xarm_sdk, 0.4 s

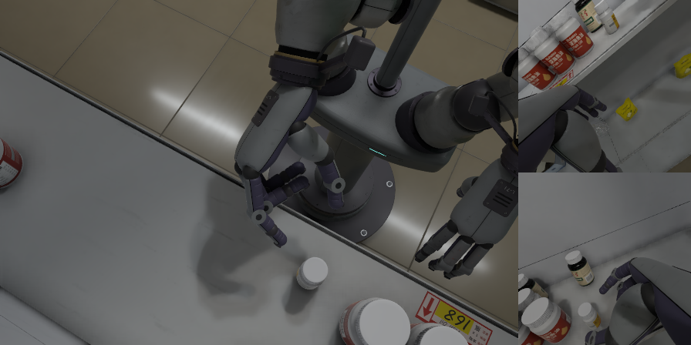R 545 27 1353, 30 70 -65, 87 -48 -12, 34, tips 17 12 137, 26 90 139, 6 36 99, -11 30 88. L 395 212 1186, 0 0 -100, -100 0 0, 106, tips 17 12 136, 28 -115 137, 5 -116 138, -18 -116 134. Camera 686 48 1860, -29 -17 -94, -54 84 1
right.set_servo_cartesian([544.6, 26.6, 1353.1, -169.4, -48.5, 52.8])
right.set_gripper_position(277)
right.move_thumb(16.8, 12.1, 136.7)
right.move_index(26.0, 89.7, 138.5)
right.move_middle(5.5, 36.3, 98.7)
right.move_ring(-10.9, 30.5, 88.1)
left.set_servo_cartesian([394.7, 211.8, 1185.6, -180.0, 0.1, -90.0])
left.set_gripper_position(850)
left.move_thumb(16.5, 12.1, 135.8)
left.move_index(28.4, -114.9, 137.3)
left.move_middle(5.5, -115.6, 137.8)
left.move_ring(-17.6, -116.0, 133.8)

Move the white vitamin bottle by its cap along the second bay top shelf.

right.set_servo_cartesian([566.6, 49.0, 1343.4, -165.5, -52.5, 46.8])
right.set_gripper_position(279)
right.move_thumb(16.7, 11.7, 136.7)
right.move_index(26.4, 89.9, 138.6)
right.move_middle(5.5, 36.7, 98.3)
right.move_ring(-10.9, 30.3, 88.6)
left.set_servo_cartesian([394.5, 211.9, 1185.5, -180.0, 0.0, -90.0])
